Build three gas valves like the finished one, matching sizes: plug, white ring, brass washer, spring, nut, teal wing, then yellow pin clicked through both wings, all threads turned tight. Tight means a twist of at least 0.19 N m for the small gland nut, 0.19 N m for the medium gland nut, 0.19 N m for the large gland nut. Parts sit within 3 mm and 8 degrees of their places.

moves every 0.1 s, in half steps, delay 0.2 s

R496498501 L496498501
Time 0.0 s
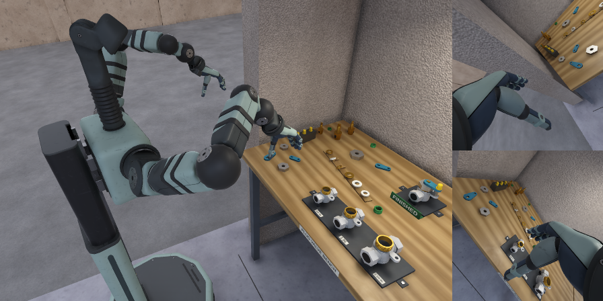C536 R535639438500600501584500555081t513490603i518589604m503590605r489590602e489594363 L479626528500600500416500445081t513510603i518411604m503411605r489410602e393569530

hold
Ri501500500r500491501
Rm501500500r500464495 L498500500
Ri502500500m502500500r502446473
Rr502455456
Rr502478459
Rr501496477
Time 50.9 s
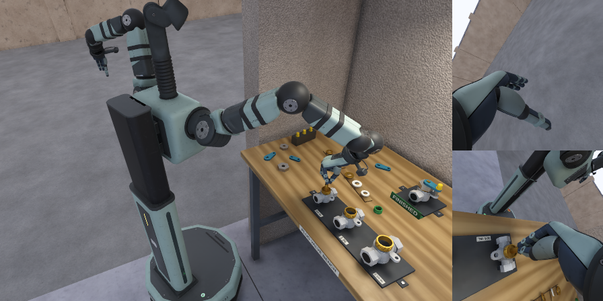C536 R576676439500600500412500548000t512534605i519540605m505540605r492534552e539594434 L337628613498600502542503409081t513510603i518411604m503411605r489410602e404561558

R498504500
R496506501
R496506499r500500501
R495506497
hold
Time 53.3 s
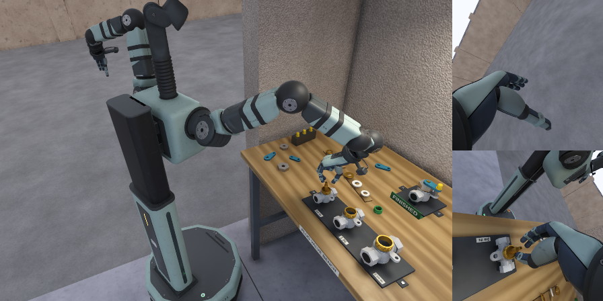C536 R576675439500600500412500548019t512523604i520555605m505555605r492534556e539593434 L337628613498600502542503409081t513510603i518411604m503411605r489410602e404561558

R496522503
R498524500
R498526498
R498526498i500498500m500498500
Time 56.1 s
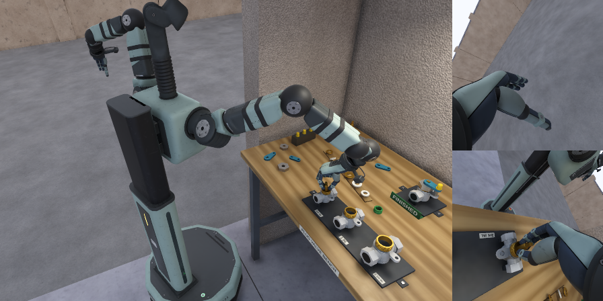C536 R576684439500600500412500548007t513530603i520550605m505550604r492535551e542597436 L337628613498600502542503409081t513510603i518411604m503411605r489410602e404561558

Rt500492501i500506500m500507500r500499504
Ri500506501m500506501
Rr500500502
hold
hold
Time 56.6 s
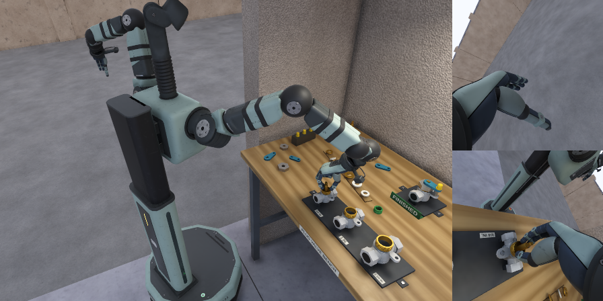C536 R576684439501600500412500548021t513523604i520557606m505556605r492534555e542597436 L337628613498600502542503409081t513510603i518411604m503411605r489410602e404561558

Rm501501500
hold
Ri500499500
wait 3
R498500498
hold
Rm499500500
hold
hold
R498494498i500498499
R496490499498500500500t500505499i500496499m500498499
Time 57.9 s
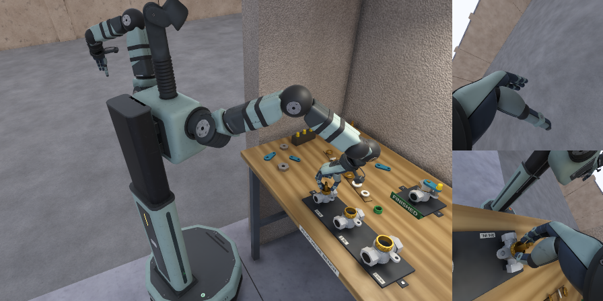C536 R576684439500600500412500548021t513522604i520556606m505557605r492534555e542597436 L337628613498600502542503409081t513510603i518411604m503411605r489410602e404561558

R496488499t501510497i500494498m500495498r500500498
R496488499t501516495i499492498m500492497
R496490499t500498501i500501501m500499501r500500501
Rt500497501i500502501m500501501r500500501
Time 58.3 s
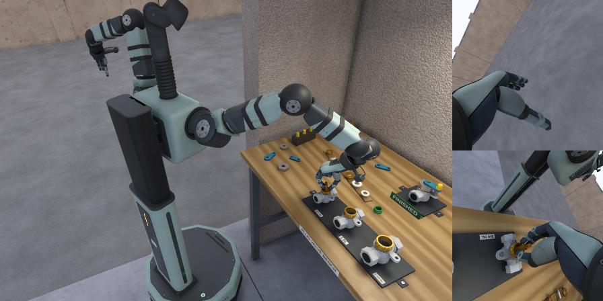C536 R576682439500600499412501548008t514531602i520550604m505553603r492534554e541596436 L337628613498600502542503409081t513510603i518411604m503411605r489410602e404561558

R498498500t500502500i500499500m500499500r500500499
Rt501511497i499494498m500495498
Rt501513496i499493498m500494498r500500498
Rt499494502i501503501m500502501r500500502
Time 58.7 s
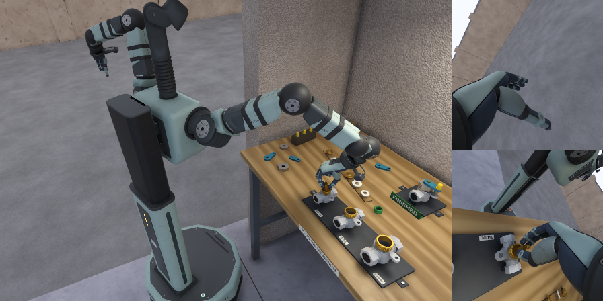C536 R576682439500600499412501548005t514532602i519549604m505551604r492534553e541595436 L337628613498600502542503409081t513510603i518411604m503411605r489410602e404561558

Rt499498501i500501501m500500501r500500502
Rt500505498i500498499m500497499r500500499
Rt501511496i499494498m500494498
Rt501509497
Rt500506499i500497500m500496499r500500498
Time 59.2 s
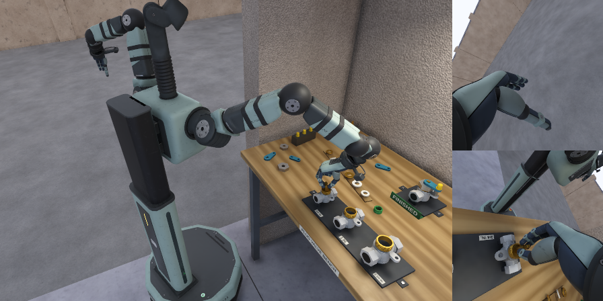C536 R576682439500600499412500548004t513533602i519548604m505551604r492534553e541595436 L337628613498600502542503409081t513510603i518411604m503411605r489410602e404561558

Rt500506498r500500498
Rt500507498i500497499m500495498r500500498
Rt501508497i499496499r500500498
Rm500494498r500500498
Rr500501498
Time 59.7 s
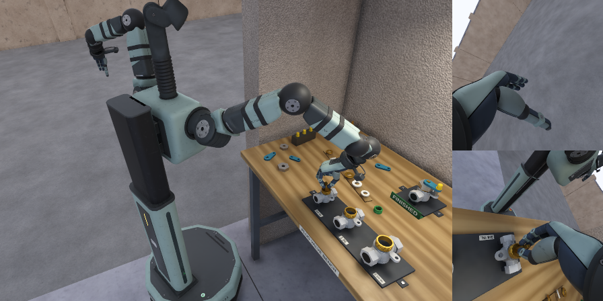C536 R576682439500600499412500548004t513533603i519548605m505551605r492534549e541595436 L337628613498600502542503409081t513510603i518411604m503411605r489410602e404561558

R500498500r500501498
R502498500
R502500500500496500500
R500500500500492500500t500510497i499495498m500493497r500501499
R500502500500490500500t501511496i499494498
R500506500500490500500t501512496m499492497
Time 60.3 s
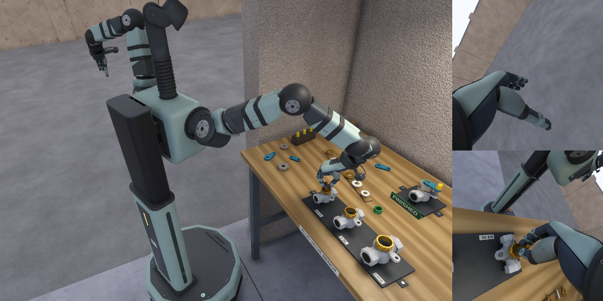C536 R576682439500600499411500546004t514533603i520548605m505551605r492535548e542596437 L337628613498600502542503409081t513510603i518411604m503411605r489410602e404561558

R500508500500490500500
R500510500500492500500t500511496
R500512498500492500500m500493497
R498512498502490500500
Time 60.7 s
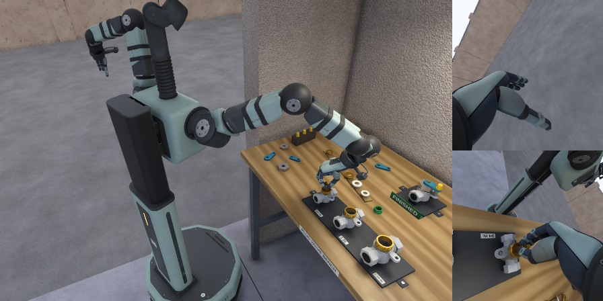C536 R576682439500600499408500539002t514533603i520547605m504550605r492536547e543597439 L337628613498600502542503409081t513510603i518411604m503411605r489410602e404561558

R498510498
R498508498500498500500t500508497i499497499m500495498
Rt500503499i500499499m500498499
Rt500499500i500501500m500501500
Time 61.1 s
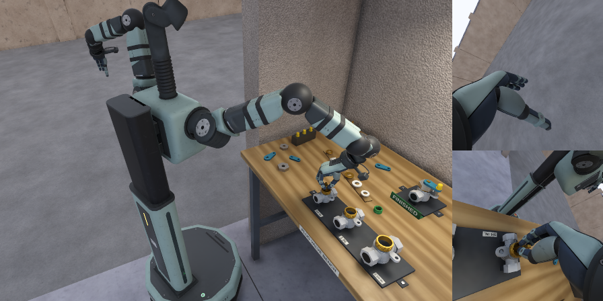C536 R576683439500600500406500535002t514533603i520547605m505550604r492536547e543597440 L337628613498600502542503409081t513510603i518411604m503411605r489410602e404561558

hold
Rt500499500i500501500m500501500
Ri500501500m500501500
Rt500497500i500503500m500503500
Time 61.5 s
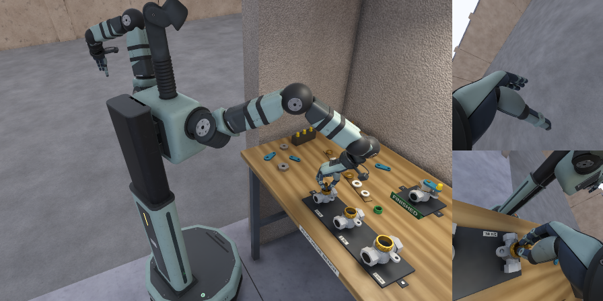C536 R576684439500600500406500535006t514532603i520548605m505551605r492536547e543598440 L337628613498600502542503409081t513510603i518411604m503411605r489410602e404561558

Rt499493500i500508500m500506500r500499502
Rt499492500m500506500r500499504
Rt499494501m500503501r500499504
Rt499496501r500499505
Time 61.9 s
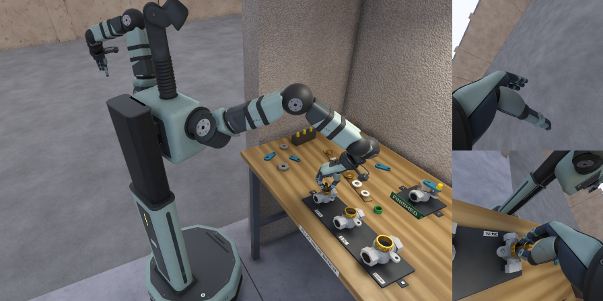C536 R576684439500600500406500535014t514528603i520553605m505555605r492535548e543598440 L337628613498600502542503409081t513510603i518411604m503411605r489410602e404561558

Rr500499504
Rr500499504
hold
hold
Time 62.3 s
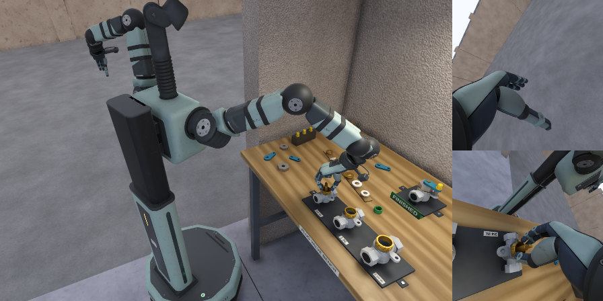C536 R576684439500600500406500535022t513522604i520557605m505557606r492534555e543598440 L337628613498600502542503409081t513510603i518411604m503411605r489410602e404561558

R498482500
R498466500
R494458499
R488462500
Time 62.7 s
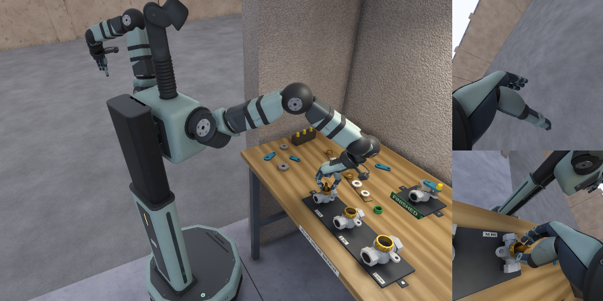C536 R576681439500600500406500535022t513522604i520557605m505557606r492534555e542596440 L338628613498600502542503409081t513510603i518411604m503411605r489410602e404561558

R490478502
R496492501
hold
Rt500501500m501497499
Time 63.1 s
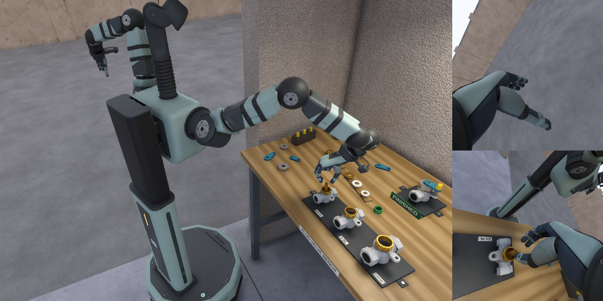C536 R575676439500600500406500535022t513522604i520557605m505557606r492534555e540592439 L337628613498600502542503409081t513510603i518411604m503411605r489410602e404561558

Rt500505500i500497500m501494499
hold
Rm500495500
Rt500504500i500497500m500496500
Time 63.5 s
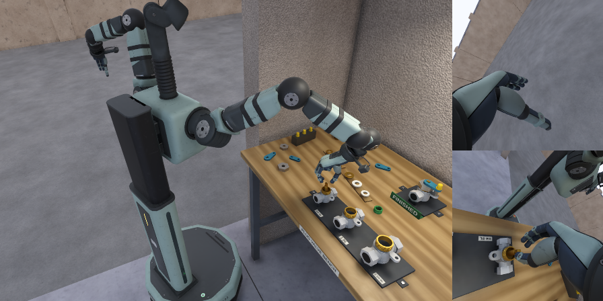C536 R575676439500600500406500535016t513525604i520555605m506553605r492534555e540592439 L337628613498600502542503409081t513510603i518411604m503411605r489410602e404561558

Rt500504500i500497500m500496500
Rt500504500i500497500m500495500
Rt500504500i500497500m500496500
Rt500504500i500497500m500495500
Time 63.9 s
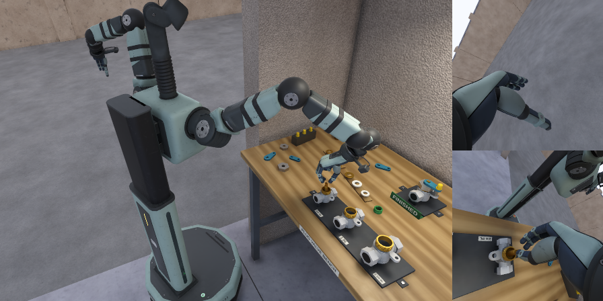C536 R575676439500600500406500535007t513530604i520552605m506548605r492534555e540592439 L337628613498600502542503409081t513510603i518411604m503411605r489410602e404561558

Rt500504500i500496500m500495500
Rt500504500
Rt500504500i500496500
Ri500496500
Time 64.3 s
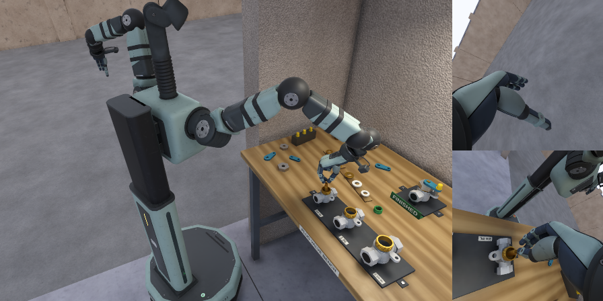C536 R575676439500600500406500535000t513534605i520547605m506542605r492534555e540592439 L337628613498600502542503409081t513510603i518411604m503411605r489410602e404561558

R498504498i500496501
R498508498i500497500
R498508500t500506498i499499499m499497499r500500499
R500506500t500505499m499498499r500500498
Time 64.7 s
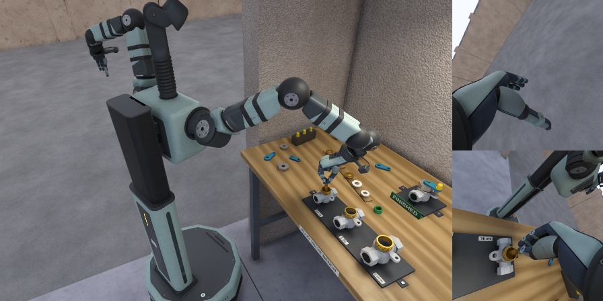C536 R575677439500600500406500535000t513535605i520544606m506543606r492534555e541593439 L337628613498600502542503409081t513510603i518411604m503411605r489410602e404561558

R500506500t500506498m499497499
R498510500i500499499r500500498
R500512500m500498499r500501498
R500514498t500509497i500497499m500496499
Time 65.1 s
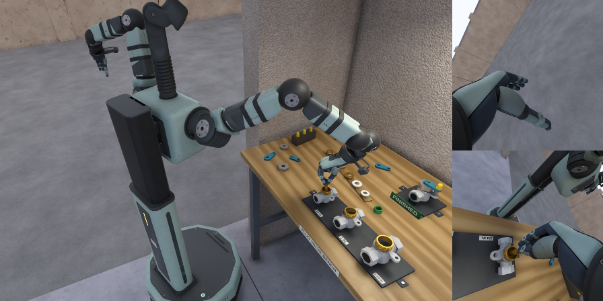C536 R575678439500600500406500535000t513536605i520545605m505541604r492534553e541594440 L337628613498600502542503409081t513510603i518411604m503411605r489410602e404561558

hold
hold
hold
R499510496
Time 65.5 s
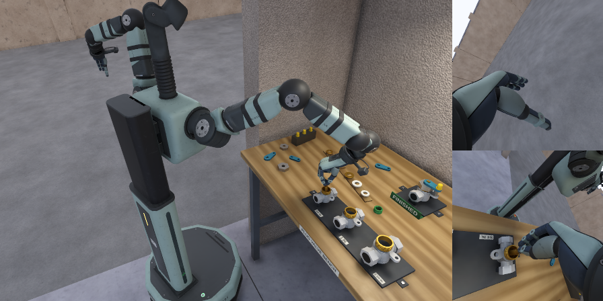C536 R575679439500600500406501535000t513536605i520544605m505540604r492535552e542594440 L337628613498600502542502409081t513510603i518411604m503411605r489410602e404561558

hold
R499510494502502500500
R499512494
R499514494
R499516494
R499518494
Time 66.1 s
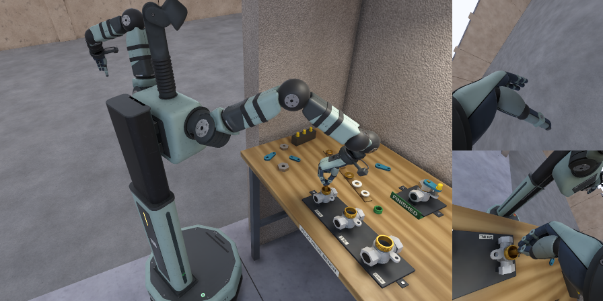C536 R575679439501600501406501535000t513536605i520544605m505540604r492535552e541594439 L337628613498600502542502409081t513510603i518411604m503411605r489410602e404561558

R499520494
hold
hold
hold
R499504496t500507498i499499500m500499500r500500501
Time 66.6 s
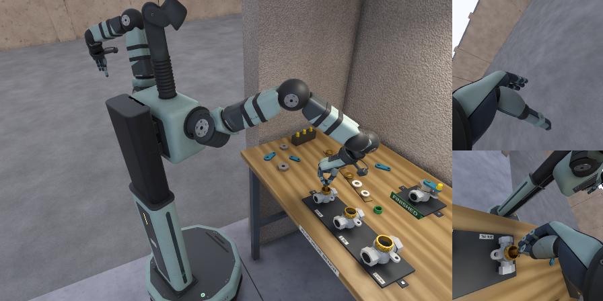C536 R575679439502600501406501535000t513536605i520544605m505539604r492535552e542594440 L337629613498600502542502409081t513510603i518411604m503411605r489410602e404561558

R499492496498502502500t500498499i500506500m501508501r500499502
R500490498498512502500t499487500i501512501m501516502r500499503
R498490498500524502500t499484499i500513500m500517500
R496492499502532500500t499486500r500500502
R496496499500536500500
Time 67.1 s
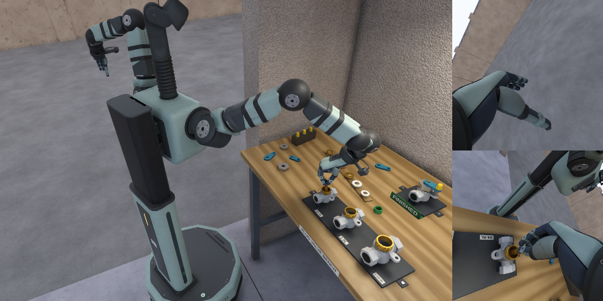C536 R575678439500600500409500541007t513531605i520551605m506549605r492534554e540593437 L338628613498600502542503409081t513510603i518411604m503411605r489410602e404561558

R498498498500536500500i500502500
R500500500500536500500
R502500498500536500500
R500498498500536500500
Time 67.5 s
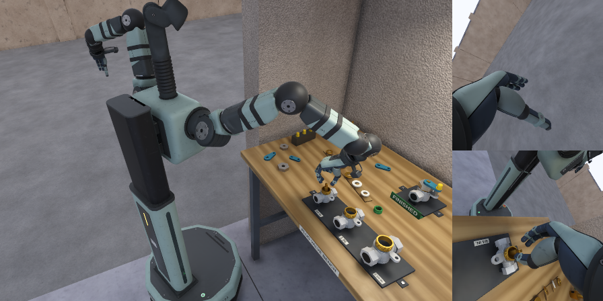C536 R575677439500600500425500566025t512521604i520558605m505558605r492534556e537592430 L337628613498600502542503409081t513510603i518411604m503411605r489410602e404561558

R498498498500536500500
R498498498500536500500
R498500498500538500500
R498500498500536498500
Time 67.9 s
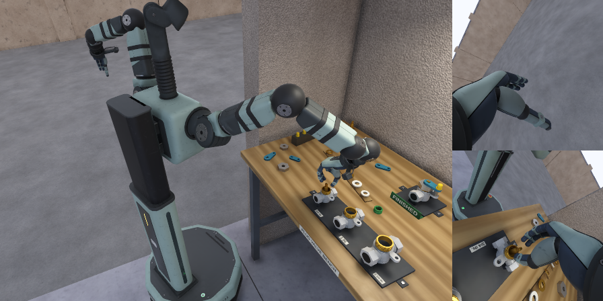C536 R576677439500600500442500581025t512520604i520558605m505558605r492534556e533591425 L337628613498600502542503409081t513510603i518411604m503411605r489410602e404561558

R498498498500536498500
R498498500500536500500
R498498500500536500500e474490476
R498500498500536500500
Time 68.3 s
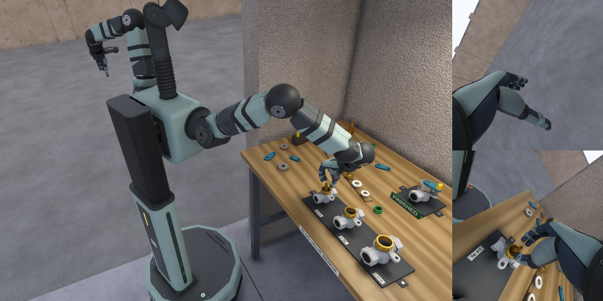C536 R576677438500600500466500594025t512520604i520558605m505558605r492534556e529589421 L337628613498600502542503409081t513510603i518411604m503411605r489410602e404561558

R496498499500536498500
R496498499500536500500
R498498500500536500500
R498500500500536500500
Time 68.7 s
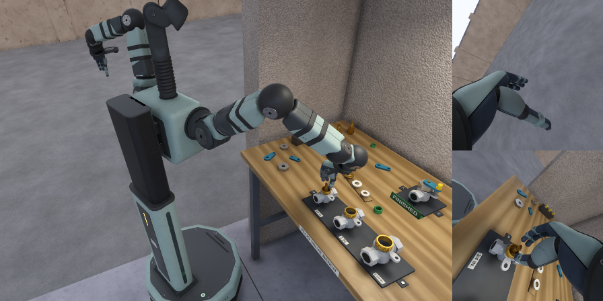C536 R576677438500600500496500600025t512520604i520558605m505558605r492534556e523586417 L337628612498600502542503409081t513510603i518411604m503411605r489410602e404561558

R498500498500536498500
R498500498500536498500
R498498500500536500500
R498498500500536500500
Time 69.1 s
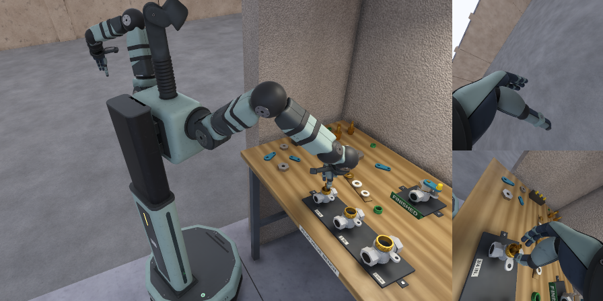C536 R576677438500600500519500598025t512520604i520558605m505558605r492534556e518584415 L337628613498600502542503409081t513510603i518411604m503411605r489410602e404561558

R498498500500536500500
R498498498500532500500e486488502
R498500498500518500500
R498500500500506498500
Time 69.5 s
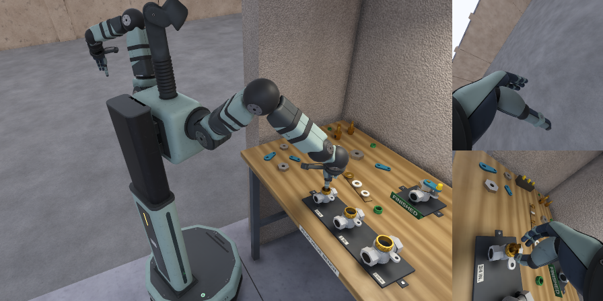C536 R576677439500600500544500590025t512520604i520558605m505558605r492534556e514581415 L337628613498600502542503409081t513510603i518411604m503411605r489410602e404561558

hold
R500498500
hold
hold
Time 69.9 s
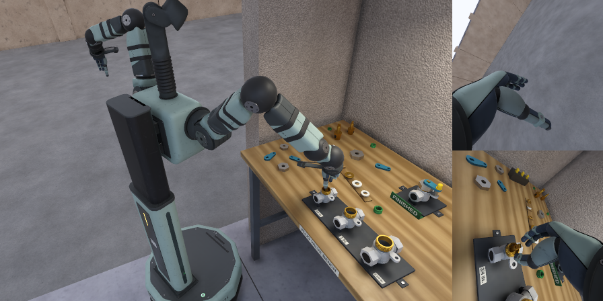C536 R576677438500600500549500587025t512520604i520558605m505558605r492534556e514581415 L337628613498600502542503409081t513510603i518411604m503411605r489410602e404561558

hold
R494506499
R488512500
R490516500
R496516499
R499512496
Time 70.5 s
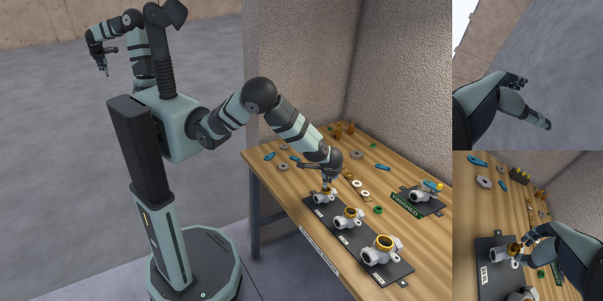C536 R574679439500600500549500587025t512520604i520558605m505558605r492534556e514581415 L337628613498600502542503409081t513510603i518411604m503411605r489410602e404561558

hold
R499500496
R499500496
R501500496
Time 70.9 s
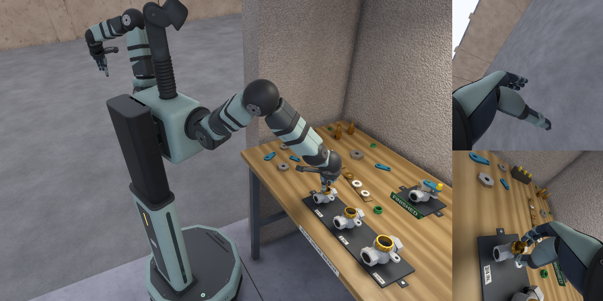C536 R574681438500600500549500587025t512520604i520558605m505558605r492534556e515582414 L337628612498600502542503409081t513510603i518411604m503411605r489410602e404561558

R501500496
R501500496
R501502494
Ri499499500
